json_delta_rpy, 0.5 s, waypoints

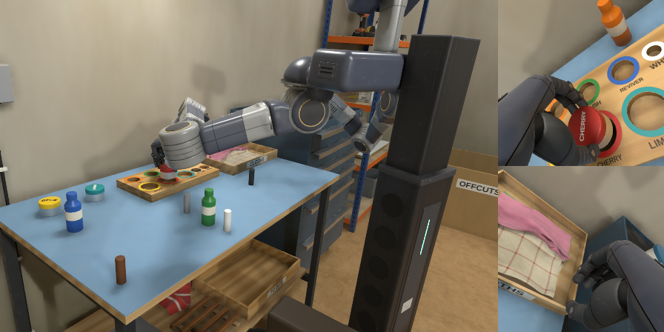R 594 -157 167, 14 -1 -99, 96 23 13, 24, tips 15 27 124, 21 66 125, 4 66 125, -12 67 122, -27 69 109. L 549 357 79, 0 0 -100, -92 -39 0, 47, tips 15 -16 124, 24 -78 125, 6 -78 126, -10 -43 56, -22 -42 51. Base. Camera -520 827 501, 75 -57 -33, -59 -81 7

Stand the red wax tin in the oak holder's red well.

{"right": {"position": {"x": 0.0, "y": 0.0, "z": 0.1}, "thumb": {"thumb_x": 0.1, "thumb_y": -0.2, "thumb_z": 0.0}, "index": {"index_x": 0.0, "index_y": 0.1, "index_z": 0.0}, "middle": {"middle_x": 0.0, "middle_y": 0.1, "middle_z": 0.0}, "little": {"little_x": 0.1, "little_y": 0.3, "little_z": 0.4}}, "left": {"position": {"x": -1.0, "y": 0.3, "z": -5.1}, "grip": 0.34, "thumb": {"thumb_x": 0.8, "thumb_y": -20.9, "thumb_z": -4.0}, "index": {"index_x": -0.9, "index_y": 10.5, "index_z": -2.0}, "middle": {"middle_x": -0.3, "middle_y": 11.5, "middle_z": -3.3}, "ring": {"ring_x": -0.2, "ring_y": 0.2, "ring_z": -0.2}, "little": {"little_x": 0.4, "little_y": 0.0, "little_z": -0.1}}}
